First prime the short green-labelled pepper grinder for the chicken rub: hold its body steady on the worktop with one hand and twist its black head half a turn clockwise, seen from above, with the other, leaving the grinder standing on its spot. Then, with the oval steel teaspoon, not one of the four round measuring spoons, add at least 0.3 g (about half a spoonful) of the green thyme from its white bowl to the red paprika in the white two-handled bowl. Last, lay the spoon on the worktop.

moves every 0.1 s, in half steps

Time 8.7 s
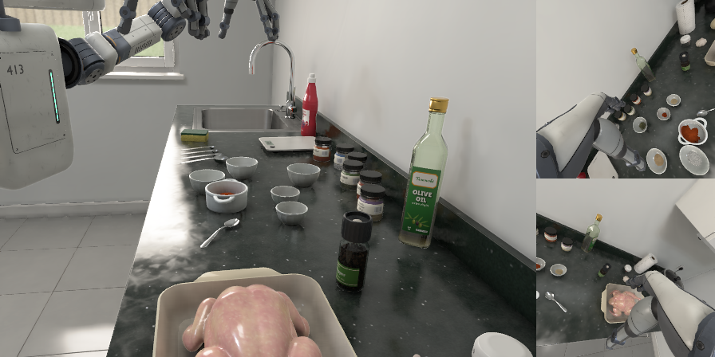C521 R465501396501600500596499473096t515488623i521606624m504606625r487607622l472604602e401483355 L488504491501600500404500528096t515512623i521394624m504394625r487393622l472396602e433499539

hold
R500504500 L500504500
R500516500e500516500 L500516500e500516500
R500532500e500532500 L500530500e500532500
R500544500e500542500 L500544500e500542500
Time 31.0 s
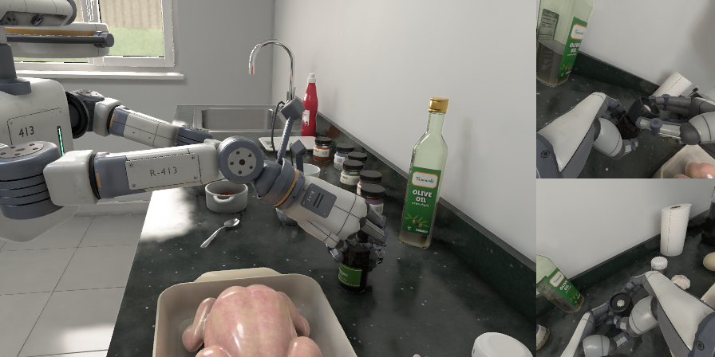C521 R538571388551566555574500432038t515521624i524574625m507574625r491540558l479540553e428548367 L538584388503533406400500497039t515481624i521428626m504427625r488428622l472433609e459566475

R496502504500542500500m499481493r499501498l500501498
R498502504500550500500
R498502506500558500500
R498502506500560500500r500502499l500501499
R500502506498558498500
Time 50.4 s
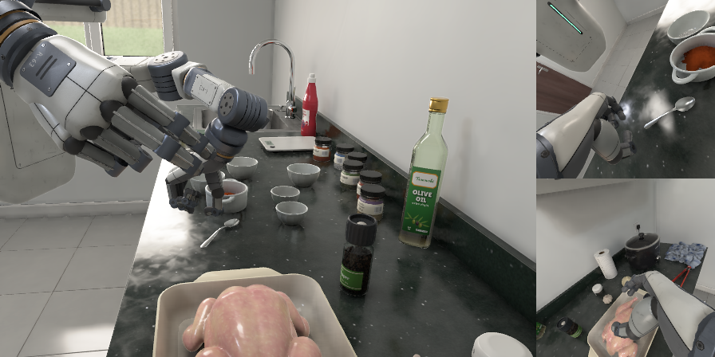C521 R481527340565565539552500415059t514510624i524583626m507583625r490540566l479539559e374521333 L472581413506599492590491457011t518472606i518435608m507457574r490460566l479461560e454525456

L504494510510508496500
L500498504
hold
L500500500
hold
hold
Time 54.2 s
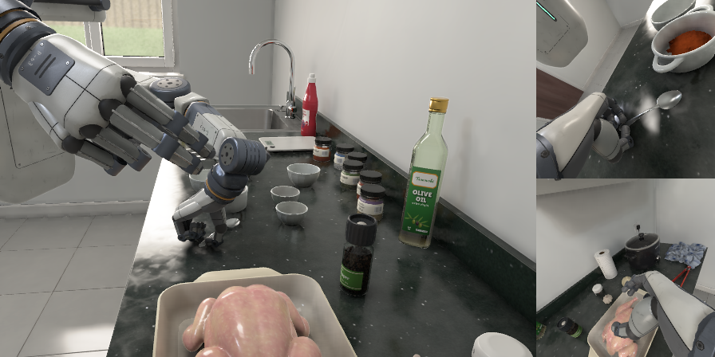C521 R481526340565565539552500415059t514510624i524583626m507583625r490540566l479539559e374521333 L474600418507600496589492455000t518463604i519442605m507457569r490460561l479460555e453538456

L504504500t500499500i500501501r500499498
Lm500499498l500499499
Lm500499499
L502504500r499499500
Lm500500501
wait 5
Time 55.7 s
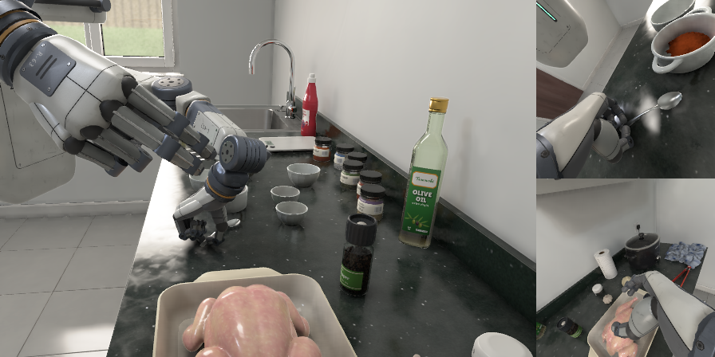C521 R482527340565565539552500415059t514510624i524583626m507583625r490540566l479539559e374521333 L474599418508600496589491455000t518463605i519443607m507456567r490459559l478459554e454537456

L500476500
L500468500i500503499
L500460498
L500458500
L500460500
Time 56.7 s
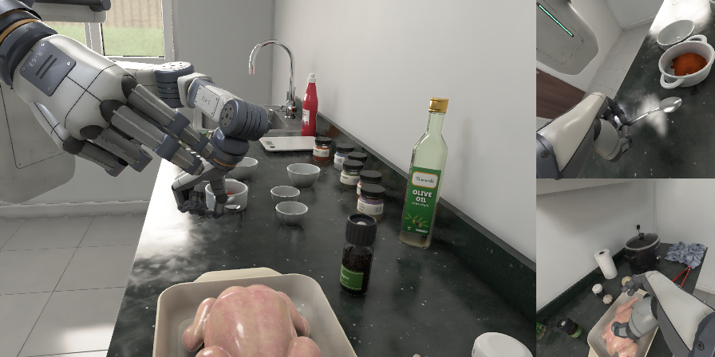C521 R481527340565565539552500415059t514510624i524583626m507583625r490540566l479539559e374521333 L474586418508600496589491455000t517462606i519443607m507456567r490459559l478459554e455530458

L500492500
L500482502
L504470510498506502500
L510462520498512502500
L518460540496524504500
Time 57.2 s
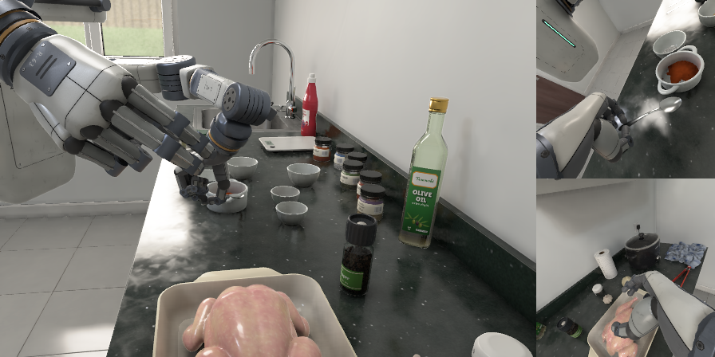C521 R482527340565565539552500415059t514510624i524583626m507583625r490540566l479539559e374521333 L476578421506600494585492449000t517462606i519443607m507456567r490459559l478459554e456527460

L527464560494536506500
L535474576492546508500
L539480586492552510500
L541484592494556510500
L541486590494556510500
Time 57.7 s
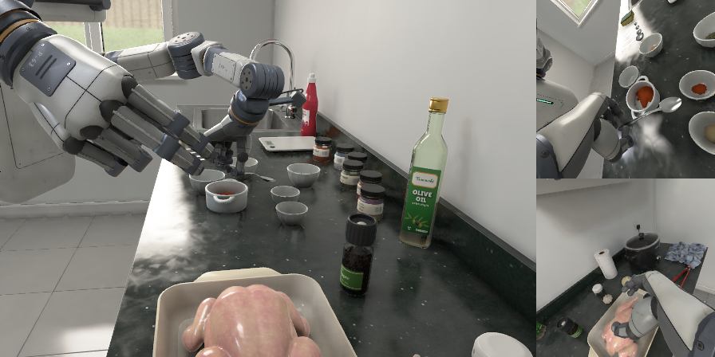C521 R481527340565565539552500415059t514510624i524583626m507583625r490540566l479539559e374521333 L485572443494599487554492416000t517462606i519443607m507456567r490459559l478459554e460516475

L541486588494556512500e499466550
L541486590496558512500t501498499i501503498e497464546
L541486590498558512500e497478550
L541488588498558512500e497486552
L541490588500558512500e495488550
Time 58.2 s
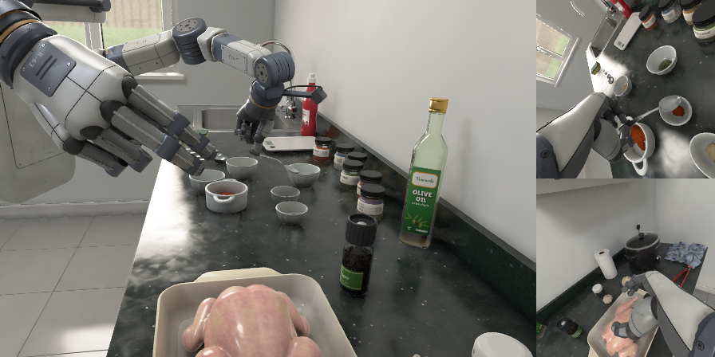C521 R482527340565565539552500415059t514510624i524583626m507583625r490540566l479539559e374521333 L496568468477597492503493400000t518463606i519444606m507456567r490459559l478459554e459510490

L539492588500556512500e495490550
L539494586502556512500e491492550
L539494586504558512500
L541496586504558512500
L541496588506558510500
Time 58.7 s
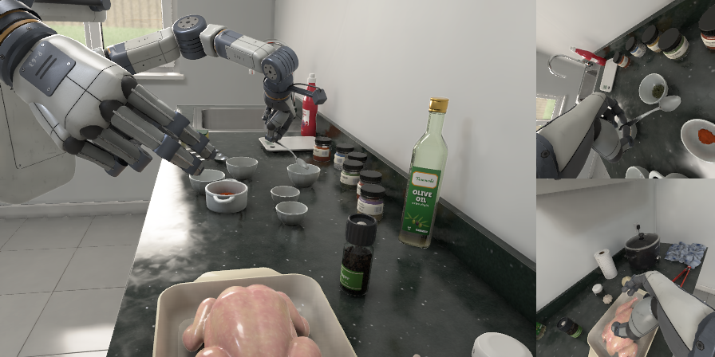C521 R481527340565565539552500415059t514510624i524583626m507583625r490540566l479539559e374522333 L507567493467594511452493413000t518463606i519444606m507456567r490459559l478459554e457508504

L539498586508558510500
L537500586508558508500e483510562
L535500586508558508500e479524570
L535502584508556508500e475530568
L533502578508552506500e475526558
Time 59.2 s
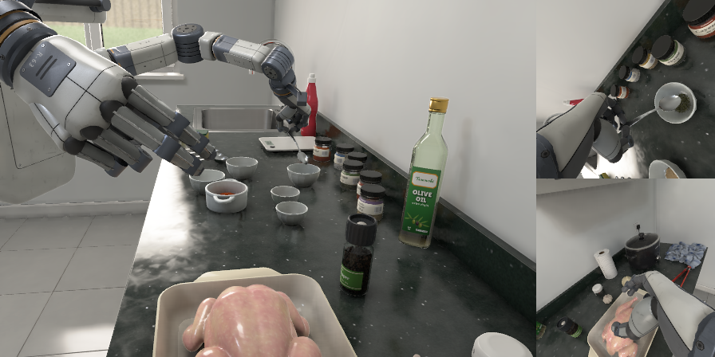C521 R481527340565565539552500415059t514510624i524583626m507583625r490540566l479539559e374522333 L518566517473590535414494449000t518463606i519444606m507456567r490459559l478459554e451512520

L527500566508544504500e477516546
L519500546506532502500
L512500528504520500500
L506500514502508500500
hold
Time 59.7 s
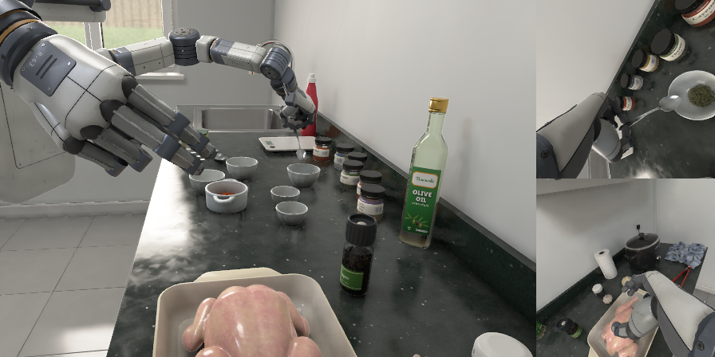C521 R482527340565565539552500415059t514510624i524583626m507583625r490540566l479539559e374521333 L522566527480587544405495468000t518463606i519444606m507456567r490459559l478459554e447514528

hold
hold
L500508494504500502500
L500518488506500504500
L502530480510498508500
L502536478514498510500
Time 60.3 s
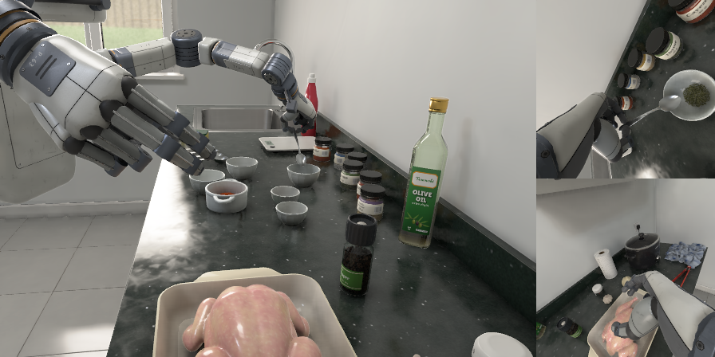C521 R481527340565565539552500415059t514510624i524583626m507583625r490540566l479539559e374521333 L522570524477585548406493467000t518463606i519444606m507456567r490459559l478459554e450515525

L502536480512498508500
L500532486508498506500
L500526494504500502500
L500522498
L500516500500500500500e502516502
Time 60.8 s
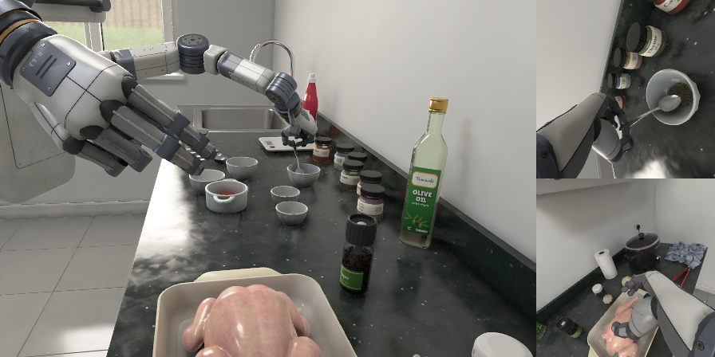C521 R482527340565565539552500415059t514510624i524583626m507583625r490540566l479539559e374521333 L522577521473580554406491466000t518463606i519444606m507456567r490459559l478459554e454518519

L500512500e500516504
Lt499497499i500503499m500500499
hold
Lt500495498i501504498m500499498r500499498l500500499
hold
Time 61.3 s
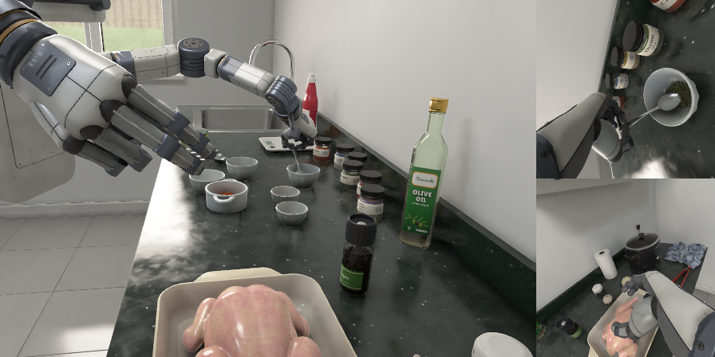C521 R481527340565565539552500415059t514510624i524583626m507583625r490540566l479539559e374521333 L522579521473580554406491466000t518463606i519444606m507456566r490459559l478459554e454520519

Li501505497m500500497r500499498l500499498
hold
Lm500500498r500499498l500499498
hold
hold
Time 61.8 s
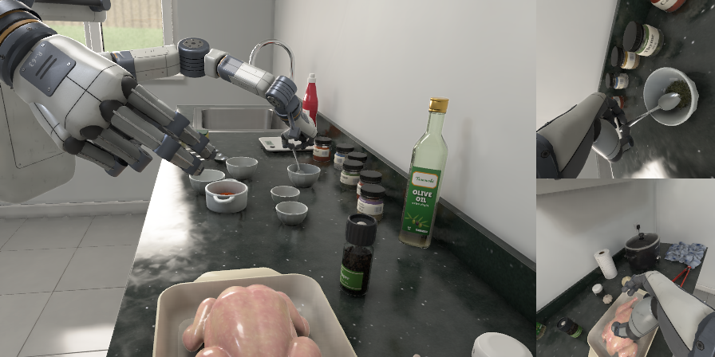C521 R481527340565565539552500415059t514510624i524583626m507583625r490540566l479539559e374521333 L522579521473580553406491466000t518463606i519444606m507455563r490457556l478458551e454520519

hold
hold
hold
hold
hold
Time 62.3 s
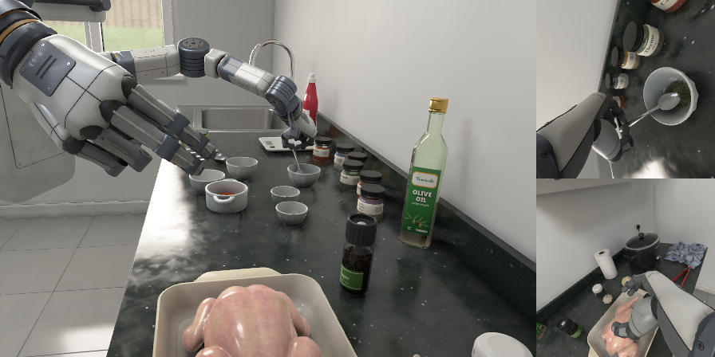C521 R481527340565565539552500415059t514510624i524583626m507583625r490540566l479539559e374521333 L522579521473580553406491466000t518463606i519444606m507455563r490457556l478458551e454520519

hold
hold
hold
hold
hold
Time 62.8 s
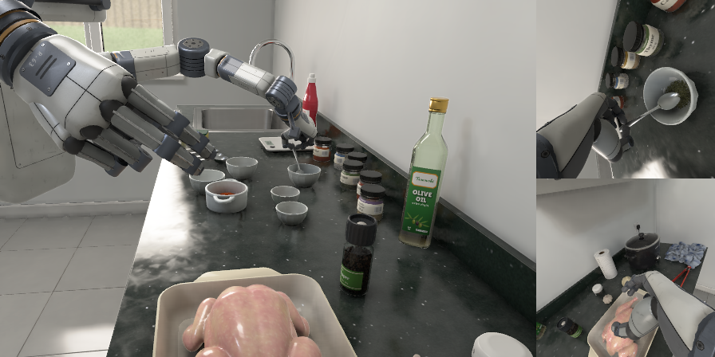C521 R481527340565565539552500415059t514510624i524583626m507583625r490540566l479539559e374521333 L522579521473580553406491466000t518463606i519444606m507455563r490457556l478458551e454520519

hold
hold
hold
hold
L500506498490500498500
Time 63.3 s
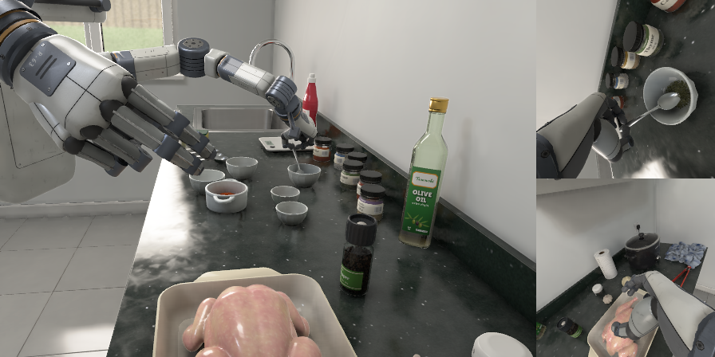C521 R481527340565565539552500415059t514510624i524583626m507583625r490540566l479539559e374521333 L522579521473580553406491466000t518463606i519444606m507455563r490457556l478458551e454520519

L502512496480500494500
L504514496476500494500
L504516494480500496500
L504514494484500496500
L504508494488500496500
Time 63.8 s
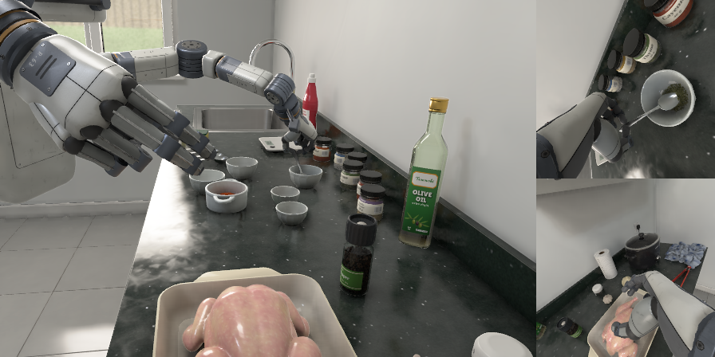C521 R482527340565565539552500415059t514510624i524583626m507583625r490540566l479539559e374521333 L523583519476589538406489468000t518463606i519444606m507455563r490457556l478458551e452522524

L500502500490500498500
L498498506494500498500
L500486510502500500500
L504476510512500502500
L512474512526500506500
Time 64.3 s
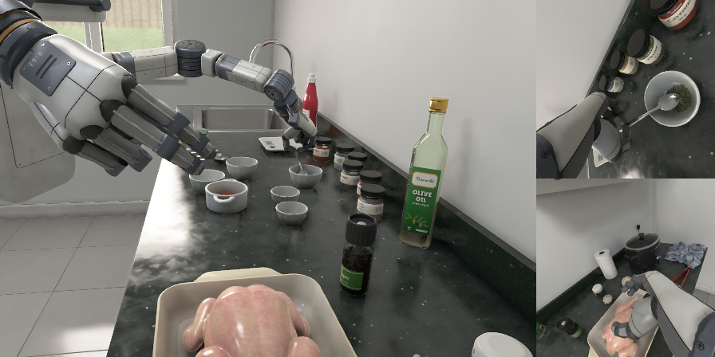C521 R481527340565565539552500415059t514510624i524583626m507583625r490540566l479539559e374521333 L523581521477590537406489468000t518463607i519444606m507455563r490457556l478458551e451521525

L520478512534500510500t500494497i500504499
L516492504528500508500
L506504496514500504500
L500514494496500498500t500496498i500502499l501500501
L498518496480500494500m500500502r500501502l501501502
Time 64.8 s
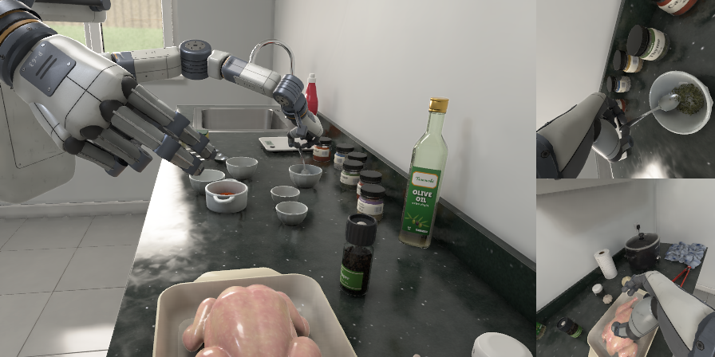C521 R481527340565565539552500415059t514510624i524583626m507583625r490540566l479539559e374521333 L526579522473581552406491466000t518462607i519444607m507455563r490457556l478458551e455522517

L498518494476500494500
L500516492478500494500m500501503r500501503l501501502
L500514492484500496500
L500510494488500496500
L498504498490500498500
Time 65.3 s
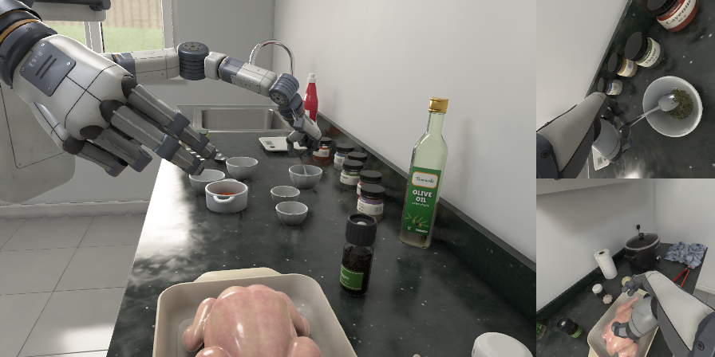C521 R481527340565565539552500415059t514510624i524583626m507583625r490540566l479539559e374521333 L526583519477590536406489468000t518462607i519444607m507456566r490458559l479459553e453523522

L496496506494500498500
L494486508502500500500
L494480508508500502500
L496484506508500502500
hold
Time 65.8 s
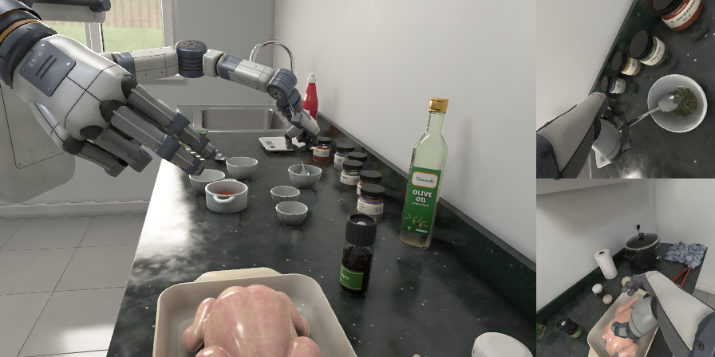C521 R481527340565565539552500415059t514510624i524583626m507583625r490540566l479539559e374521333 L525580521477590537406489468000t517462607i519444607m507456566r490458559l479459553e452522524

hold
hold
hold
hold
L498496494510500504500
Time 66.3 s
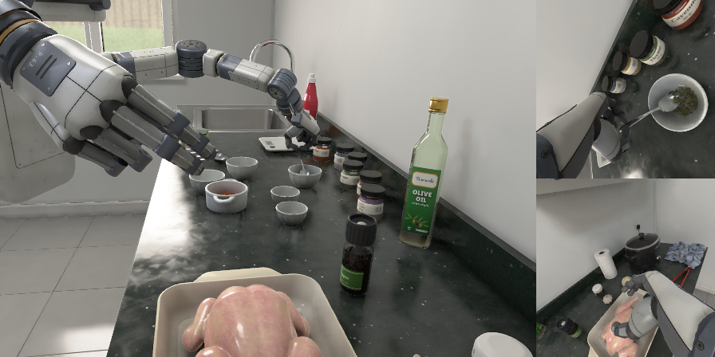C521 R481527340565565539552500415059t514510624i524583626m507583625r490540566l479539559e374521333 L525580521477590538406489468000t517462607i519444607m507456566r490458559l479459553e452521524

L498492488520500506500
L500496486520500504500
L502504490512500502500
L502512494498500500500
L502514494486500498500
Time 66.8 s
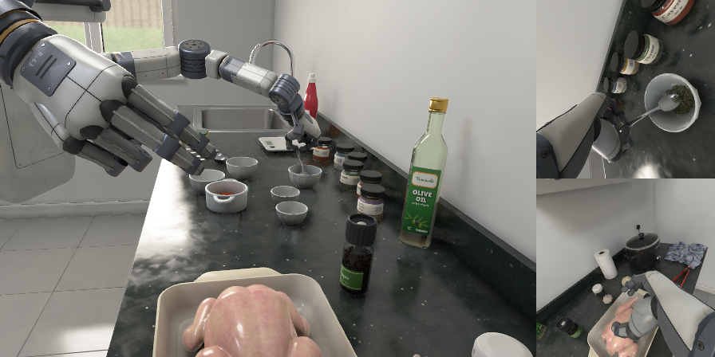C521 R482527340565565539552500415059t514510624i524583626m507583625r490540566l479539559e374521333 L524580519474584547406490466000t517462607i519444607m507456566r490458559l479459553e455522519

L502516494482500496500
L502514492482500494500
L502510492486500496500
L500508494490500498500
L500504500492500498500
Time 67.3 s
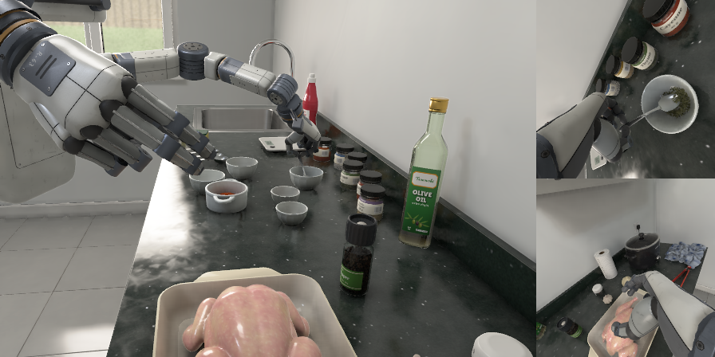C521 R481527340565565539552500415059t514510624i524583626m507583625r490540566l479539559e374521333 L525584516477591535406489468000t517462607i519444607m507456566r490458559l479459553e453523522

L498498506490500498500
L496492512486500496500
L494488516484500494500
L494486516484500496500
L496486512484500496500
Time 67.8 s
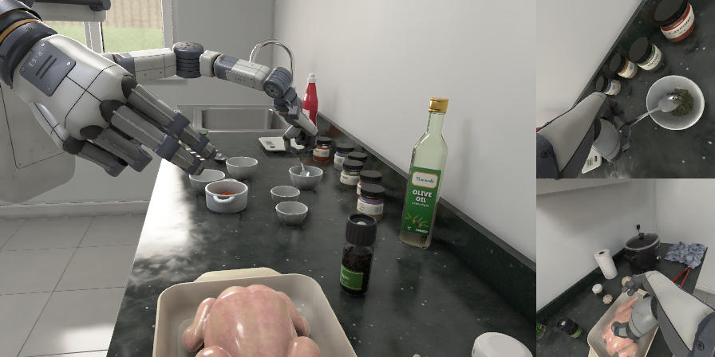C521 R481527340565565539552500415059t514510624i524583626m507583625r490540566l479539559e374521333 L524582519480595523405488470000t517462607i519444607m507456566r490458559l479459553e448523529

L492484512478502494500
L484482512472504494500
L470484494478508496500
L456488473486514496500
L445492457494518498500
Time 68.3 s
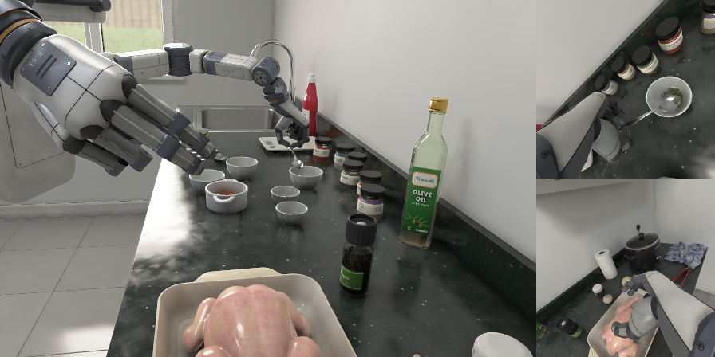C521 R482527340565565539552500415059t514510624i524583626m507583625r490540566l479539559e374521333 L518578518486599506403487478000t517462607i519444607m507456566r490458559l479459553e439523539

L437496449498520500500
L435498443500522502500
L437496443500522502500
L435496443500522502500
L435498445500522502500
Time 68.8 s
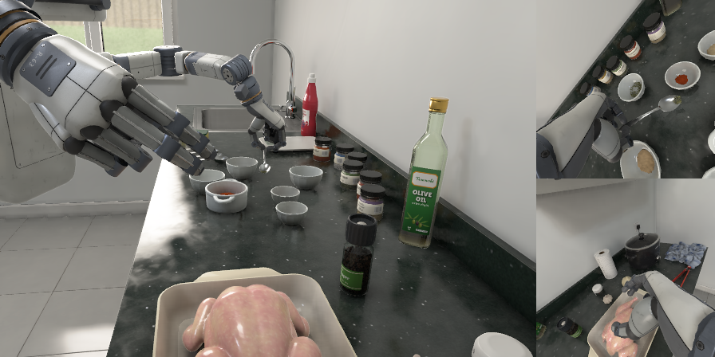C521 R482527340565565539552500415059t514510624i524583626m507583625r490540566l479539559e374521333 L500577503487599509401487498000t517462607i519444607m507456566r490458559l479459553e431525545

L437498445500522502500
L443498449500520502500
L458498462500516500500
L472500476500510502500
L486500488
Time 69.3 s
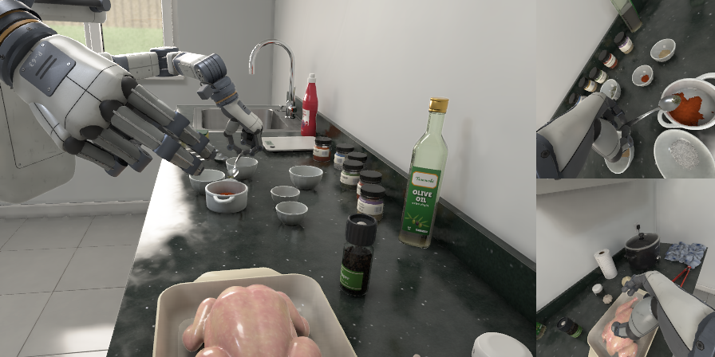C521 R481527340565565539552500415059t514510624i524583626m507583625r490540566l479539559e374521333 L487576491489599511402487514000t517462607i519444607m507456566r490458559l479459553e429526546

hold
hold
hold
hold
hold
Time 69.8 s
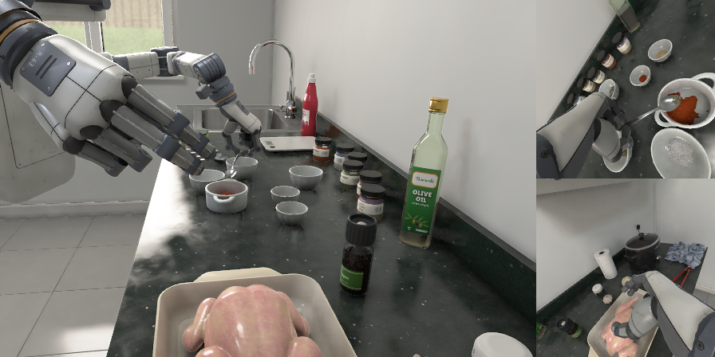C521 R481527340565565539552500415059t514510624i524583626m507583625r490540566l479539559e374521333 L486576491488599511402487515000t517462607i519444607m507456566r490458559l479459553e430526546

L500496496508500498500
L498492492518500496500e524480482
L496486484534502494500
L496480478548502491500
R500500500 L494476470556500489500
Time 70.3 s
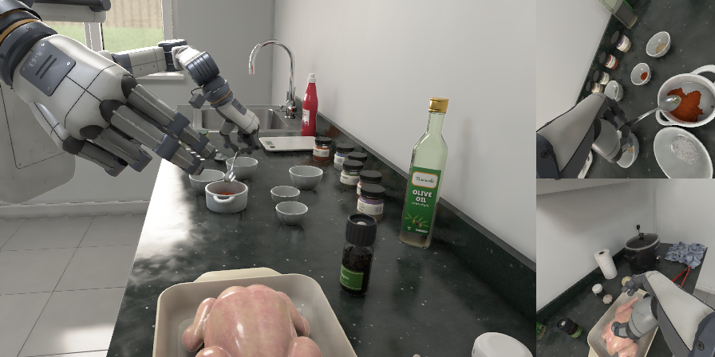C521 R481527340565565539552500415059t514510624i524583626m507583625r490540566l479539559e374522333 L486573489493594534401488512000t517462607i519444607m507456566r490458559l479459553e439520539

L494476464560500487500
L494480460558500489500e571456383
L492482458556500489500e555450373
L492482458552502489500e537450370
L494484458548502491500e520456368
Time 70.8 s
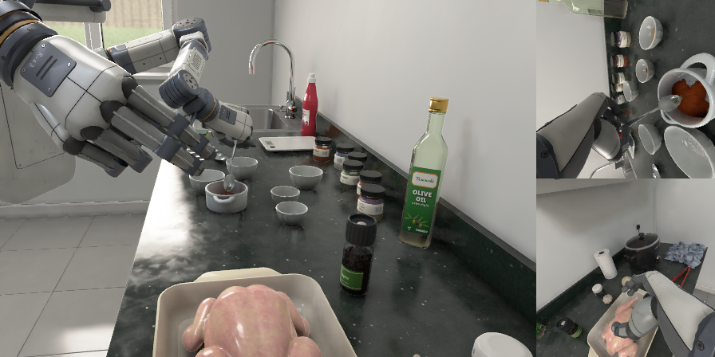C521 R481527340565566539552500415059t514510624i524583626m507583625r490540566l479539559e374522333 L484567481501567574400493507000t517462607i519444607m507456566r490458559l479459553e455507507

L494486458546500491500e509468370
L492488460544500491500e497478374
L492488464540502494500e491490392
L496490472530502494500e487496418
L498492486516500498500e490494458
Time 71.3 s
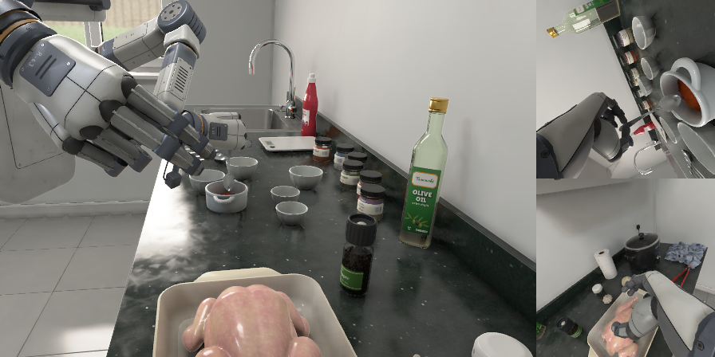C521 R481527340565565539552500415059t514510624i524583626m507583625r490540566l479539559e374522333 L482562471505529595400499506000t517462607i519444607m507456566r490458559l479459553e455502476

L500490502500500500500
L504486520480500504500
L508482534462500506500
L517480548454496509500
L527482558452494509500
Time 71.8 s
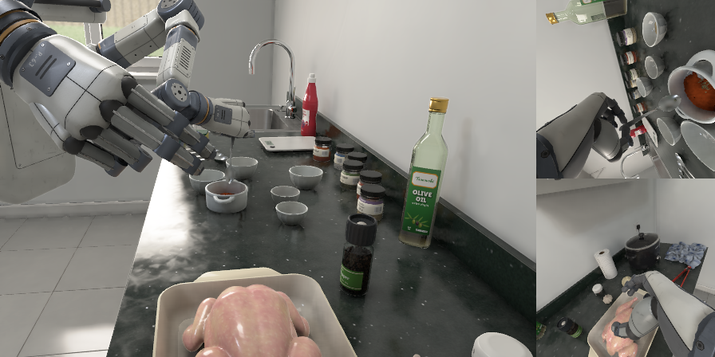C521 R481527340565565539552500415059t514510624i524583626m507583625r490540566l479539559e374522333 L484559477502549587400496505000t517462607i519444607m507456566r490458559l479459553e452495492

L543492566458490504500
L555502569468484502500e483522598
L565510571476480500500e491534574
L571514573478478498500e497542560
L571514573480478498500e499548550
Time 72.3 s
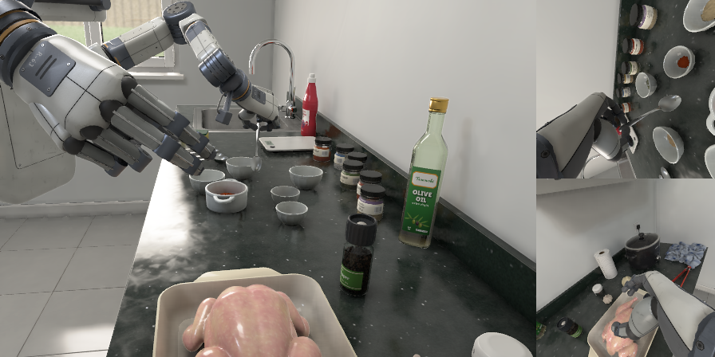C521 R481527340565565539552500415059t514510624i524583626m507583625r490540566l479539559e374521333 L497560493491572569400494493000t517462607i519444607m507456566r490458559l479459553e448501517

L571516575482478498500e502554540
L573516575482478498500
L571514573482480498500
L563514565484482498500
L553512553486484498500
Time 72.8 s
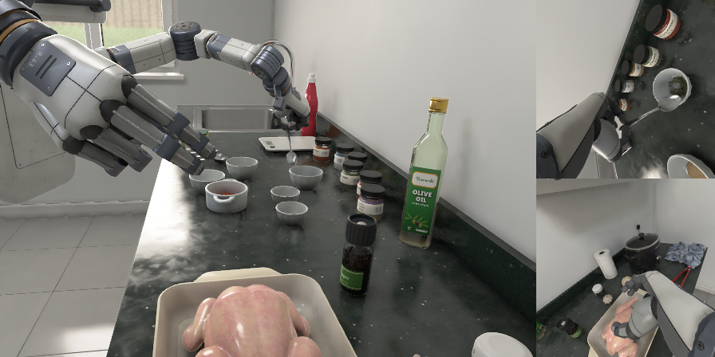C521 R481527340565565539552500415059t514510624i524583626m507583625r490540566l479539559e374522333 L518564514478584550404491473000t517462607i519444607m507456566r490458559l479459553e450511523

L540508536490488498500
L526504522494494498500
L512502510
L502500502
hold
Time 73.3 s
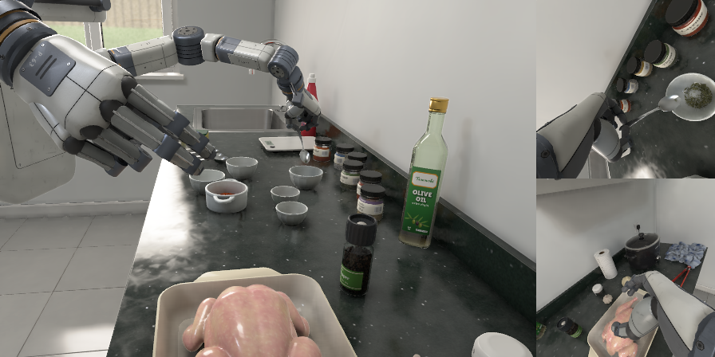C521 R481527340565565539552500415059t514510624i524583626m507583625r490540566l479539559e374522333 L524566520476587544406490468000t517462607i519444607m507456566r490458559l479459553e451513521

hold
hold
hold
hold
L500502488510498506500
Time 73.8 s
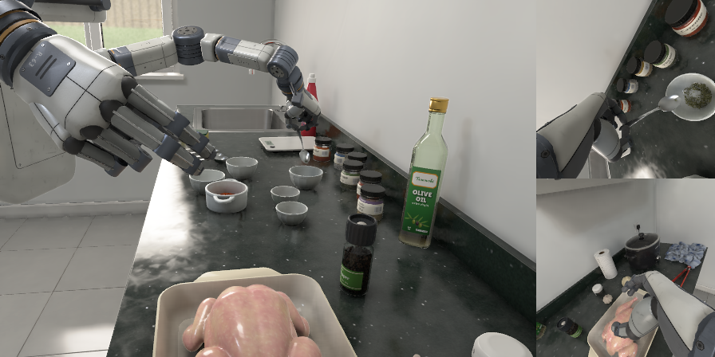C521 R481527340565565539552500415059t514510624i524583626m507583625r490540566l479539559e374522333 L524566520476587544406490468000t517462607i519444607m507456566r490458559l479459553e451513521

L500506478520498510500
L494514478534498512500e525514452
L486524486540500512500e525524456
L488534490528500508500
L492540492514500504500
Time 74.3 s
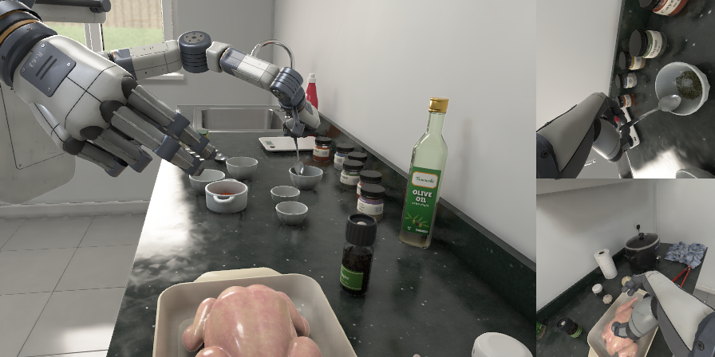C521 R481527340565565539552500415059t514510624i524583626m507583625r490540566l479539559e374522333 L521570516468569564407491464000t517462607i519444607m507456566r490458559l479459553e457517510

L498530492508500502500
L500520492
L502516500488500496500
L502520506470500492500
L502522508466500492500
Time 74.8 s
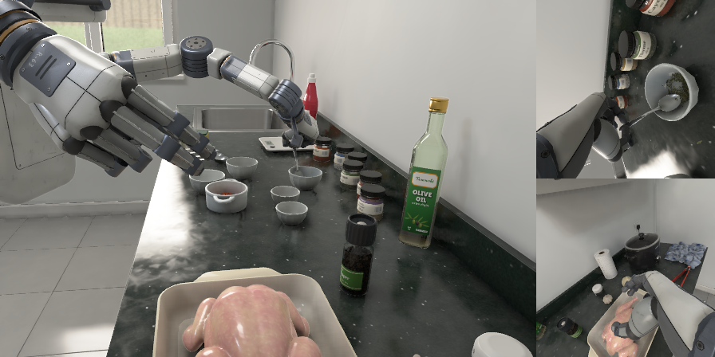C521 R481527340565565539552500415059t514510624i524583626m507583625r490540566l479539559e374522333 L521577516469574560407490464000t517462607i519444607m507456566r490458559l479459553e457519512

L504522502468500492500
L506520498472500492500
L504518496478500494500
L504514496484500496500
L504510496488500496500
